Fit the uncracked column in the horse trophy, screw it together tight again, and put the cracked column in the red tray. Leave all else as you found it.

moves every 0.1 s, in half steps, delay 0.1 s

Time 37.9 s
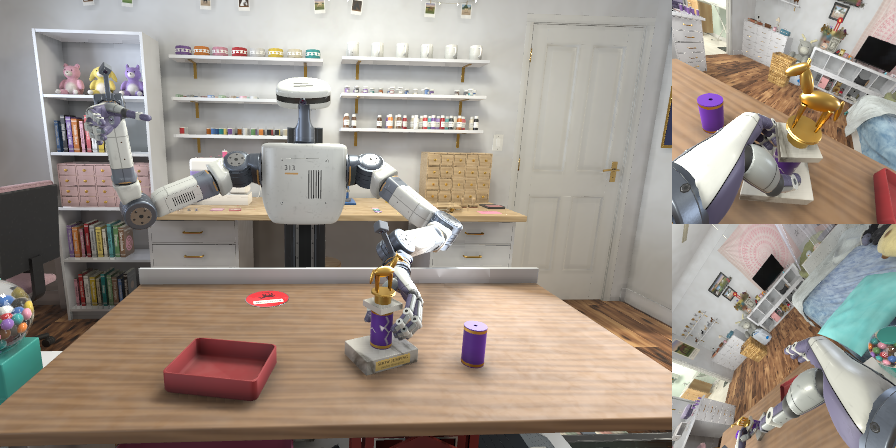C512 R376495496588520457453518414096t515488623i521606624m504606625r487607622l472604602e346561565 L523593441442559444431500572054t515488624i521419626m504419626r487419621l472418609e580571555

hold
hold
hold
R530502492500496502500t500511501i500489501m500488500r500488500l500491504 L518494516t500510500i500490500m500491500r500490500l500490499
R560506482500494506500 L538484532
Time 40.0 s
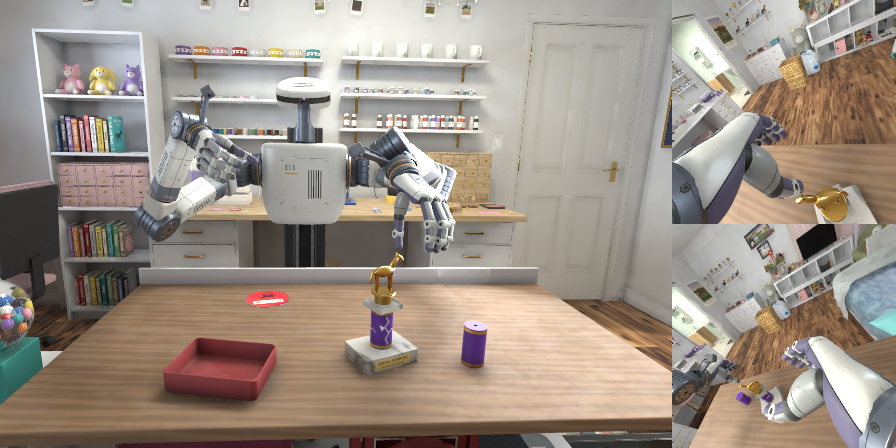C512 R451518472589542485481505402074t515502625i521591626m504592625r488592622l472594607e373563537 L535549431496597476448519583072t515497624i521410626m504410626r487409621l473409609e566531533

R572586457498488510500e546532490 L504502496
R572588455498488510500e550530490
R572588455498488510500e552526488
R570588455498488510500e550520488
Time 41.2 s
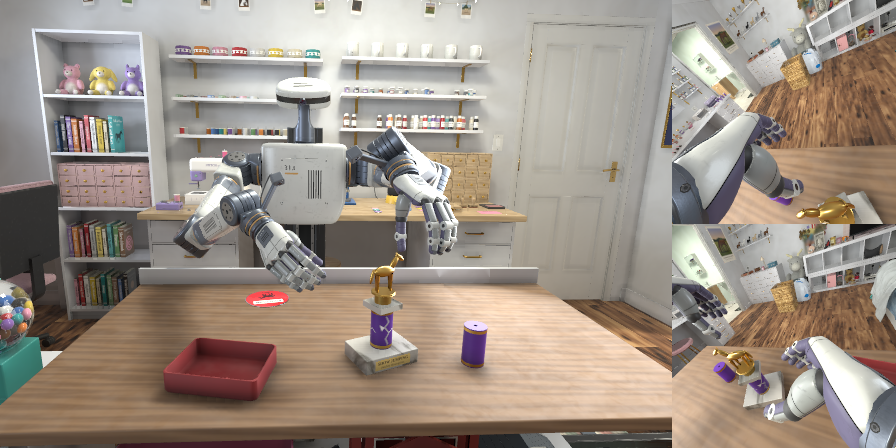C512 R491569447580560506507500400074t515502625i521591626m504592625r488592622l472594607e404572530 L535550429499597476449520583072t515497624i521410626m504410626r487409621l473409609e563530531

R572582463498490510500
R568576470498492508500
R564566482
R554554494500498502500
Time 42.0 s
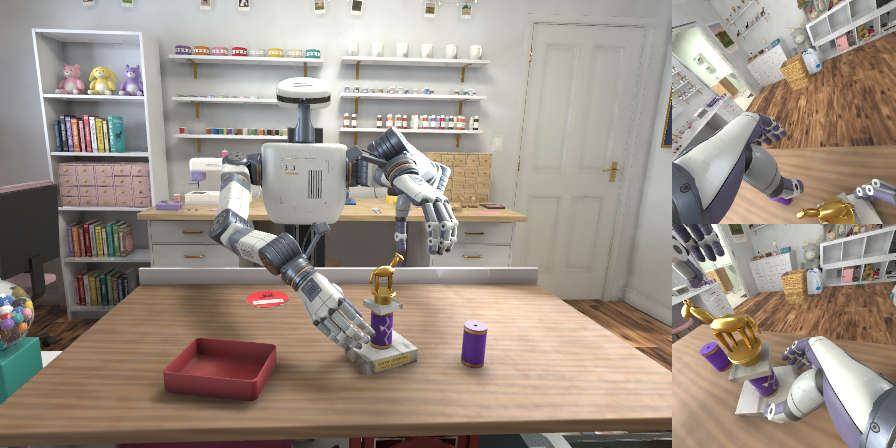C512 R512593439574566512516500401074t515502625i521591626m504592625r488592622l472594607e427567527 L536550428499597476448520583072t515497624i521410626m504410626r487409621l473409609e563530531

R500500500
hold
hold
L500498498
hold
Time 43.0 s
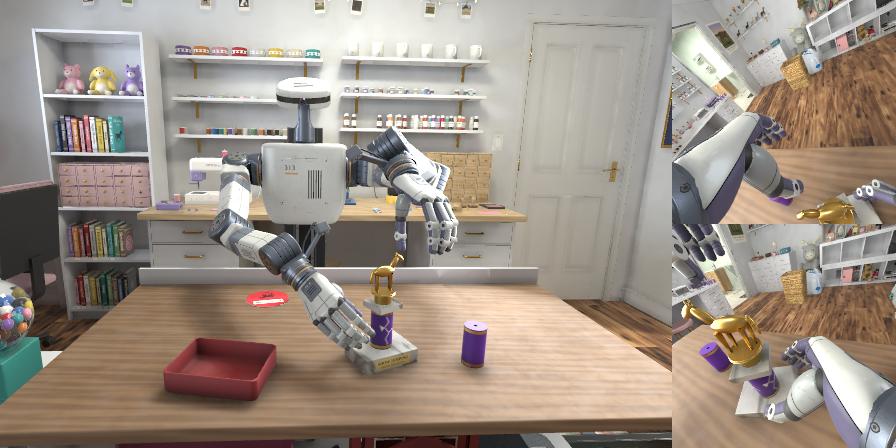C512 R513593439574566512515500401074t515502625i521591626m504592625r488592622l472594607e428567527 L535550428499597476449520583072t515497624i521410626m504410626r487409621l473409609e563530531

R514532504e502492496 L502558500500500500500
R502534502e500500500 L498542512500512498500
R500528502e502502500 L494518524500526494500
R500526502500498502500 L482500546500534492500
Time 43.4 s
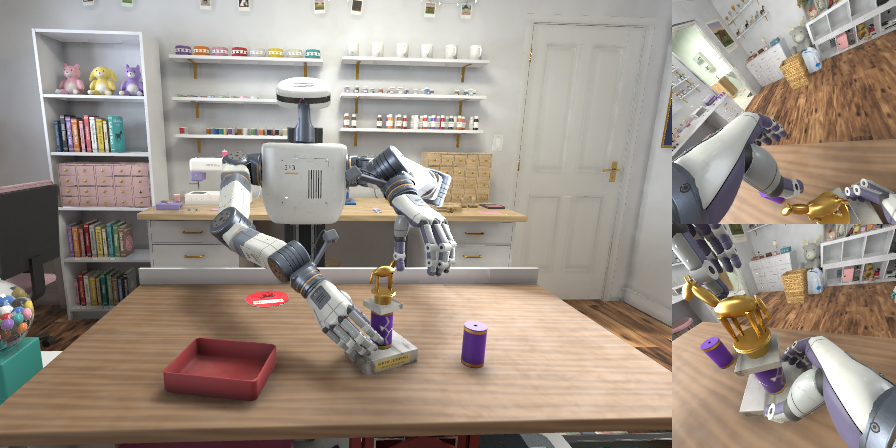C512 R517597441574566511515499401074t515502625i521591626m504592625r489592621l472594607e428566527 L535560429499597476450521584072t515497624i521410626m504410626r487409621l473409609e565535532

L466500556500534492500
L442502544500524496500e518498508
L422502515t500502500
R502520502 L422502473
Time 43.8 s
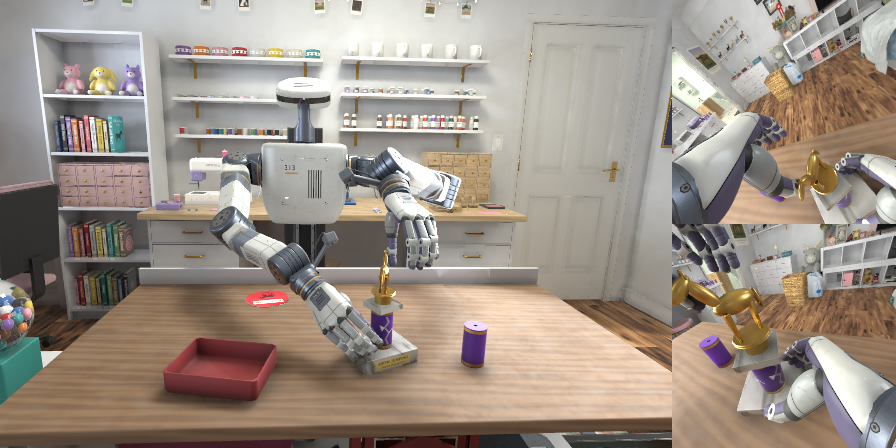C512 R517598441574567509515497401074t515502625i521591626m504592625r491591621l472594607e428566526 L529559438499597475469523592071t514495625i521410626m504410626r487409621l473409609e573537537

L438502440502500500500
Rr496502502 L481504420t502501500
Rr494502502 L519502418
Rr493502502 L556502438
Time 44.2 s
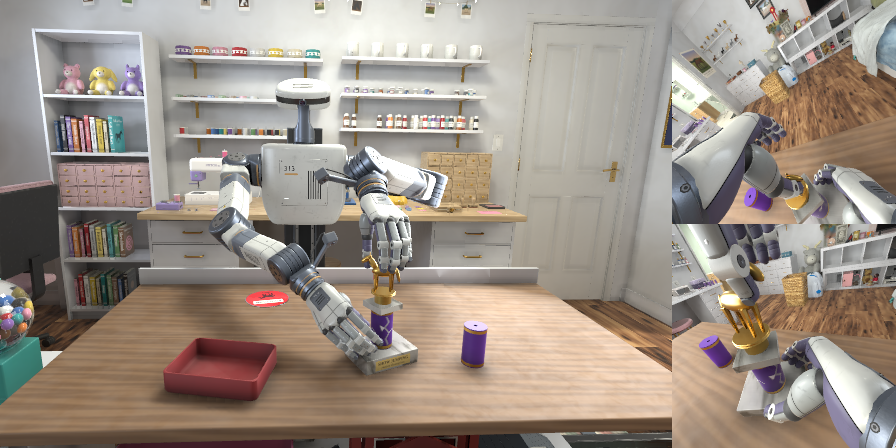C512 R516598441574567509515497401074t515502625i521591626m504592625r491591621l472594607e428566526 L517559430499597476470522593073t514498624i521410626m504410626r487409621l473409609e560535530

Rr494502501 L578502467t501498500
Rr494503501 L584506509
Rr493503501 L572506542t498498499e584510539
L536506568t497498499e586510545
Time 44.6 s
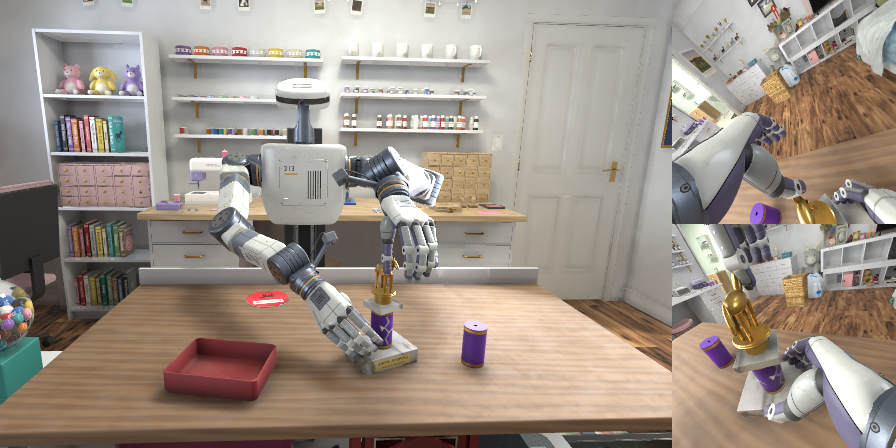C512 R516598441574566509516496401074t515502625i521591626m504592625r490591622l472594607e428566526 L529559424499597476470523593073t518498624i521410626m504410626r487409621l473409609e561535530

Rr492503500 L497504576e564506534
Rr493504500 L456506562t496501500e528506516
Rr493504500 L430504533
L420504491
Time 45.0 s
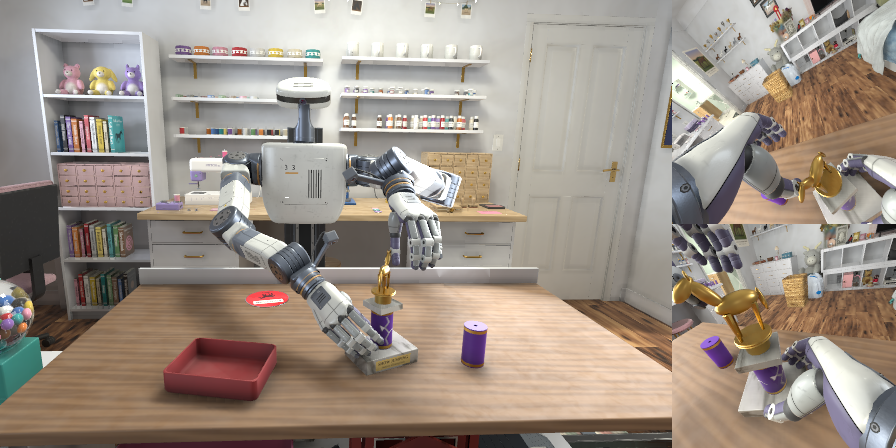C512 R517598441574567509516496401074t515502625i521591626m504592625r488591621l472594607e428566526 L531559437499597475469523592070t514495624i521410626m504410626r487409621l473409609e573537537

Rr493503501 L428504455
L463504426t501501500
L497504414t502500501
Rr493503501 L541504426t502499501
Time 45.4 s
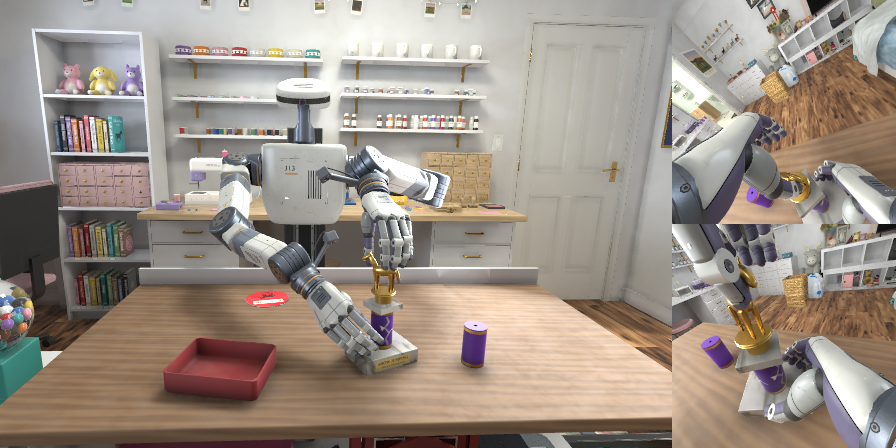C512 R517598441574567509516496401074t515502625i521591626m504592625r488592621l472594607e428566526 L518559432499597476470523593073t513498624i521410626m504410626r487409621l473409609e562536531

L568504448t502498501
L582504489t501497500e542498516
Rr493504500 L580504525e574502531
L552506558t498497500
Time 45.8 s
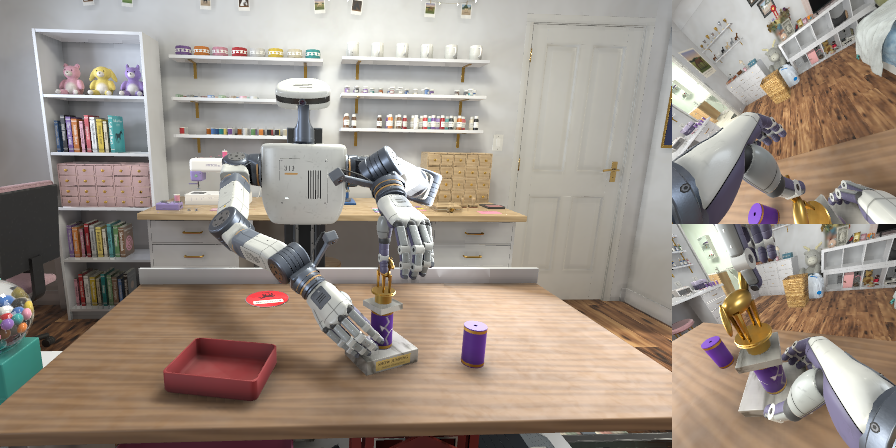C512 R517598441574566509516496401074t515502625i521591626m504592625r488591622l472594607e428566526 L527559423499597476470522593073t517498625i521410626m504410626r487409621l473409608e559534530

L517506576
L474506570
Rr493504501 L442504550t498501500
L420504509
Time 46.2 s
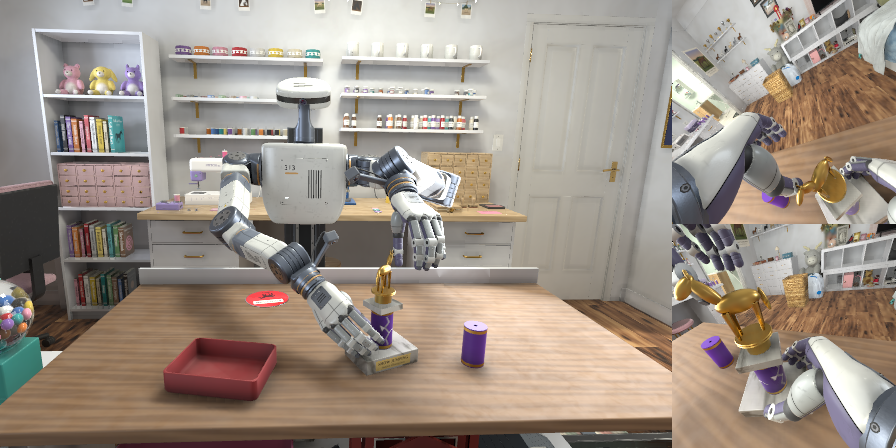C512 R517598441574567509516496401074t515502625i521591626m504592625r487592621l472594607e428566526 L532559436499597475469523592070t515494625i521410626m504410626r487409621l473409608e573537537

L420504471t500502500
L444506438
L479504418t502502500e428484469
Rr494504500 L523504418e448480478
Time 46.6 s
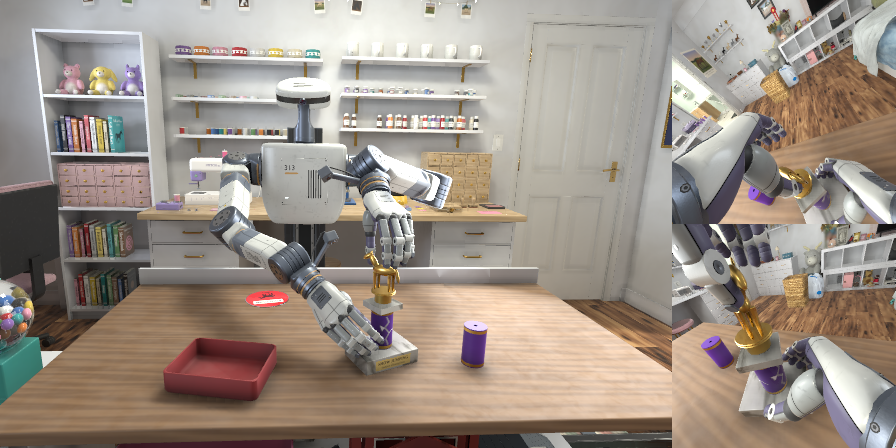C512 R517598441574567509516496401074t515502625i521591626m504592625r487592622l472594607e428566526 L518559434499597476470523593072t513497625i521410626m504410626r487409621l473409608e563536532

L554504434t502499500
Rr494505500 L578504471
L582504507t500497500
L568506546
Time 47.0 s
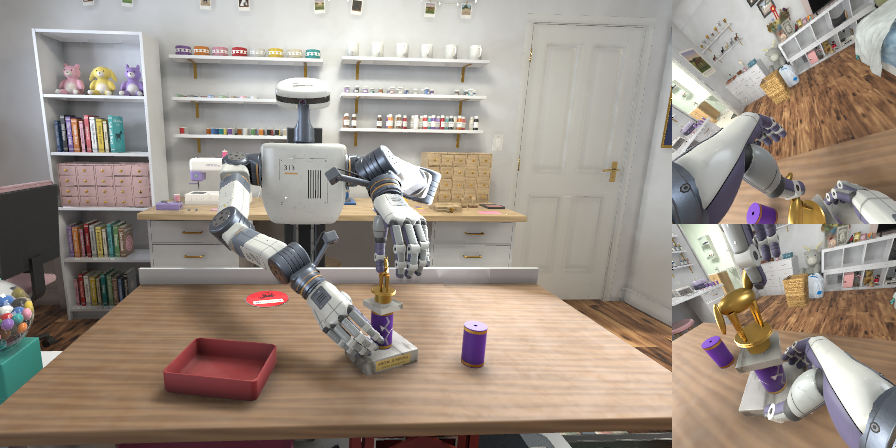C512 R517598441574566509516496401074t515502625i521591626m504592625r487592621l472594607e428566527 L525558423499597476470522593074t517499624i521410626m504410626r487409621l473409608e557534529

L538506570t497497500
L493506574t496499499e562512534
L456506562e528504516
Rr494505501 L426506527e484494490
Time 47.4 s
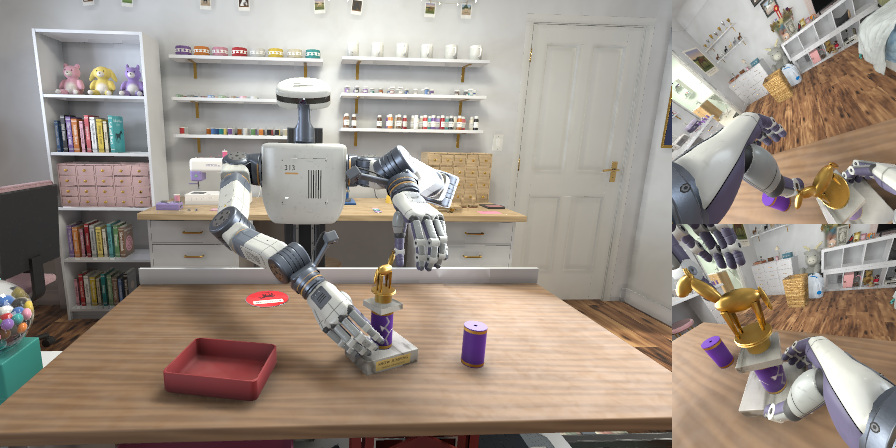C512 R517598441574567509516496401074t515502625i521591626m504592625r487592621l472594607e428566526 L533558434499597475469523592070t515495624i521410626m504410626r487409621l473409608e572537536

L418506491t500502500
L432504452
L461504426t501502501
L501504416500506498500t502501501
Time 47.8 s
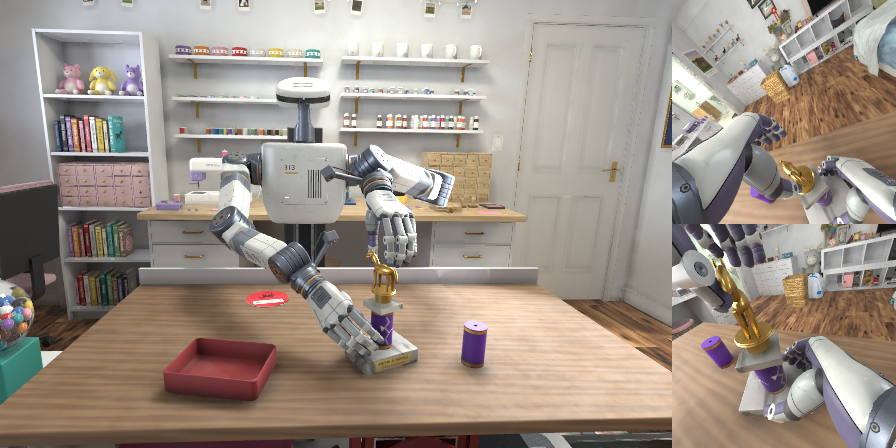C512 R517598441574567509516496401074t515502625i521591626m504592625r487592622l472594607e428566526 L519558436499597476470523593072t513497624i521410626m504410626r487409621l473409608e565536533

L535504420500514496500
L564504450500522494500t502497500
L574504483498524494500
L558504510498526494500
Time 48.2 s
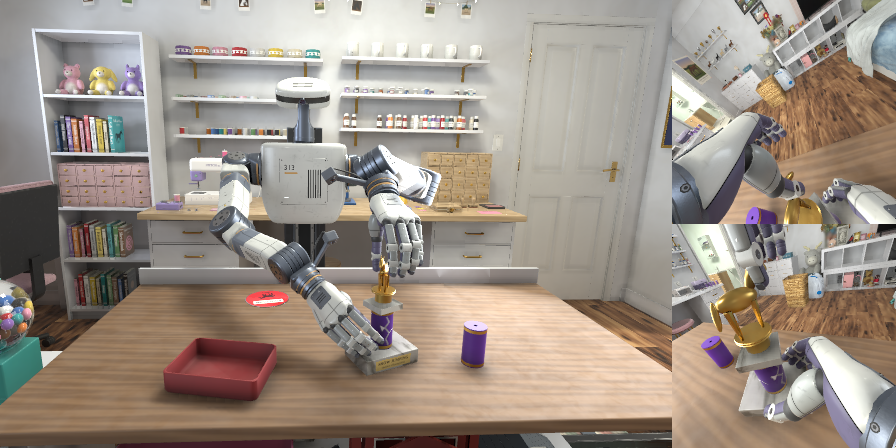C512 R517598441574566509516496401074t515502625i521591626m504592625r488592622l472594607e428566527 L522558423499597476478523595074t516499624i521410626m504410626r487409621l473409608e557534529

L530504522500524494500t498498500
L490500510512518496500
L464496500524508498500t497499500
L458496520534502500500t497500500e458464480
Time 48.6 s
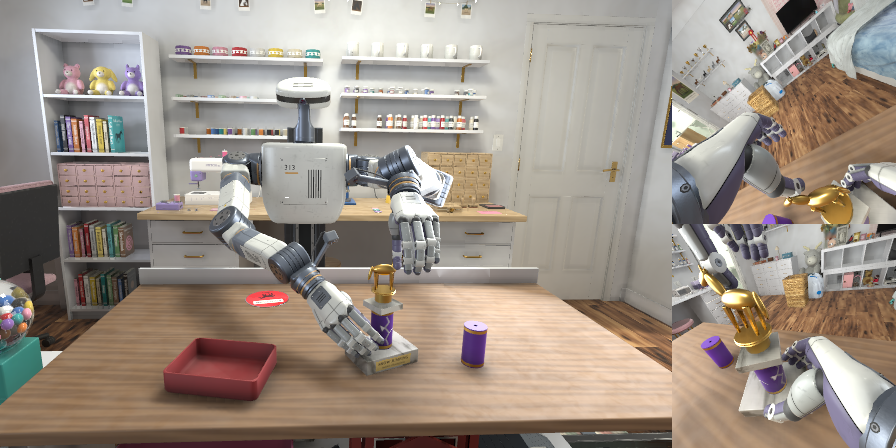C512 R517598441574567509516496401074t515502625i521591626m504592625r488592622l472594607e428566526 L529558426500597477493523597071t517496624i521410626m504410626r487409621l473409608e565535532

Rr493505500 L468506556536500498500t499501500
L488530570526500498500t500501500
L498550562514500500500
L502546534506500500500
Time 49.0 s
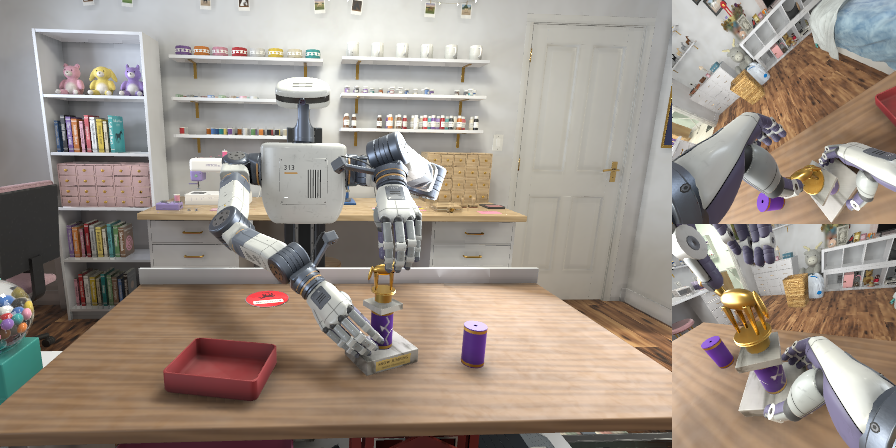C512 R517598441574567509516496401074t515502625i521591626m504592625r488592622l472594607e428566527 L522558435500600497494503600071t514496624i521410626m504410626r487409621l473409608e561531530

L500526512
hold
hold
hold
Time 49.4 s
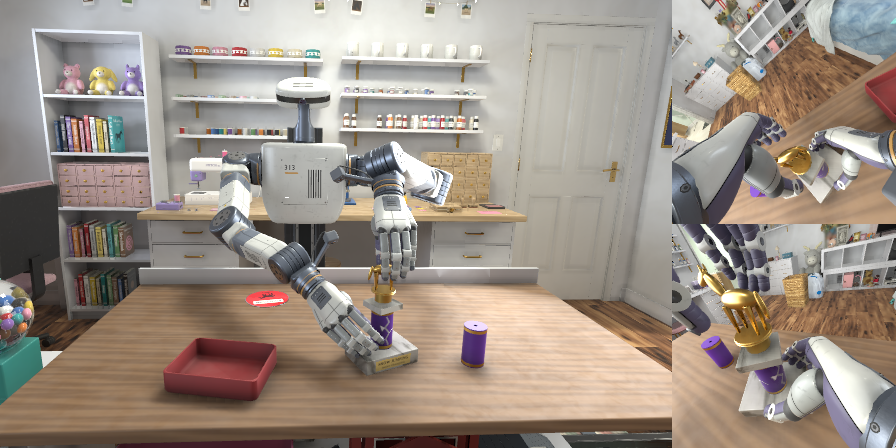C512 R517598441574567509516496401074t515502625i521591626m504592625r487592621l472594607e428566527 L522563441500600499494501600071t515496624i521410626m504410626r487409621l473409608e566534532

hold
hold
L502506490
L502508488
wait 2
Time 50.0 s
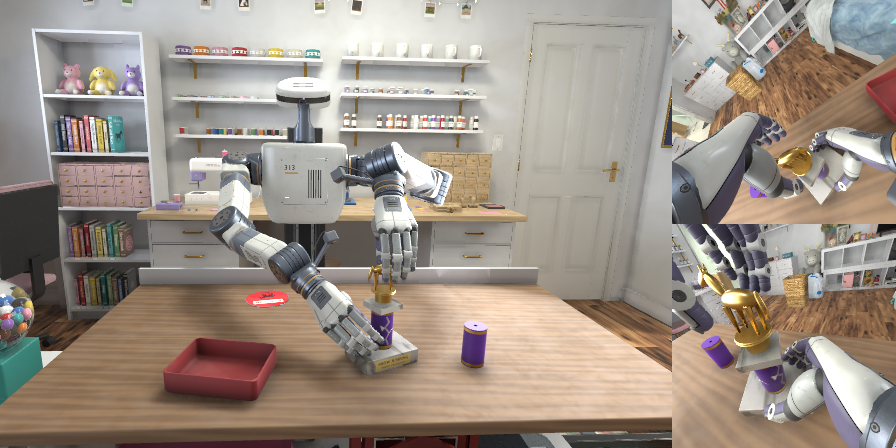C512 R517598441574567509516496401074t515502625i521591626m504592625r487592621l472594607e428566527 L522564440500600500494501600071t515496624i521410626m504410626r487409621l473409608e565534532

hold
Lt500495500i500502500m500505500r500505500l500504501
Li500503500l500505501
Lt500495500r500505500l500504500
Rr494505501 Lt500495500i500503500m500505500r500505500l499500499
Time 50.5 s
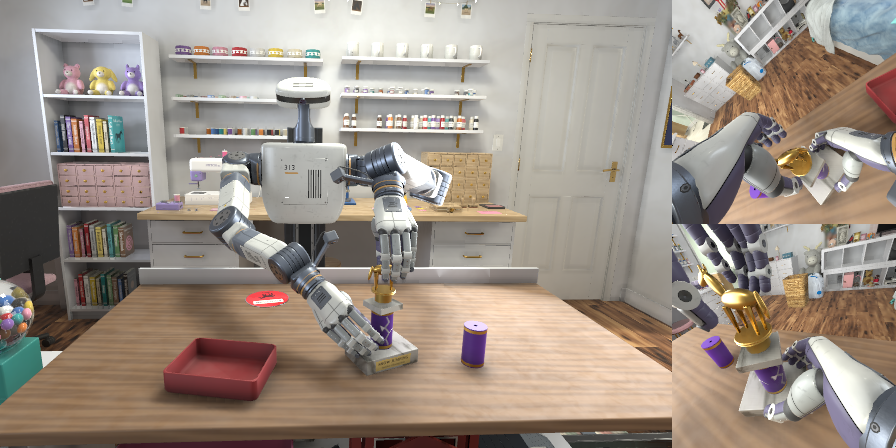C512 R517598441574567509516496401074t515502625i521591626m504592625r487592621l472594607e428566527 L522564440500600499494501600064t515492624i521412626m504414626r487414621l473416610e565534532

Lt500496500i500503500m500505500r500505500l499498499
Lt500496500m500506500r500505500l499497498
Rr494505500 Lt500496500i500503500m500506500r500505500l499492498
Lt500496500i500503499m500506499r500505500
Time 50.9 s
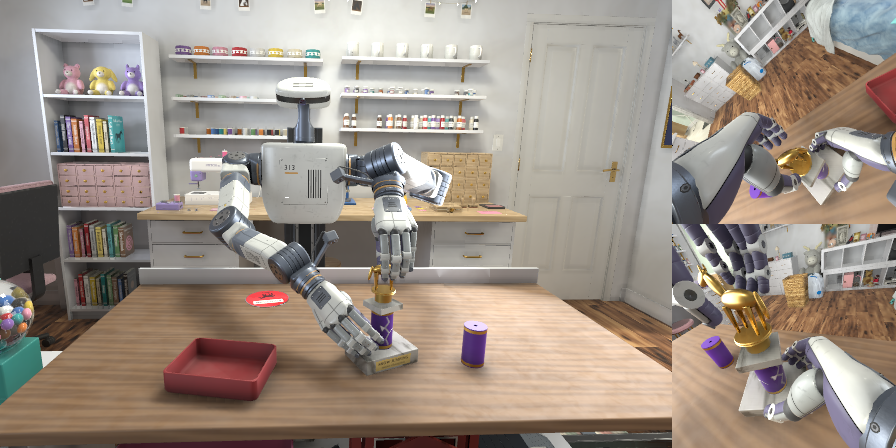C512 R517598441574567509516496401074t515502625i521591626m504592625r487592622l472594607e428566527 L522564440500600499494501600055t515488624i521415626m504420626r488419621l473418611e565534532

Lt500496500i500504499m500506499r500505500
Lt500496500i501505500m500506500r500505500
Lt500496500i501505500r500505500
Lt500496500i500505500m500505500r500505500
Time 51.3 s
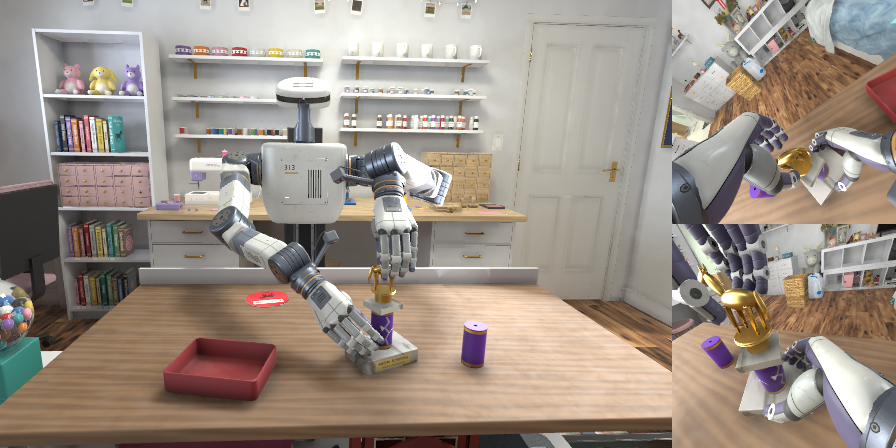C512 R517598441574567509516496401074t515502625i521591626m504592625r487592622l472594607e428566527 L522564440500600499494501600044t515483624i521420625m504428625r488425621l472410609e565534532

Lt500496500i500505500m500505500r500505500
Lt500496500i500504500m500505500r500505500
Lt500496500i500504500m500505500r500505500
Lt500496500i500504500m500505500r500505500
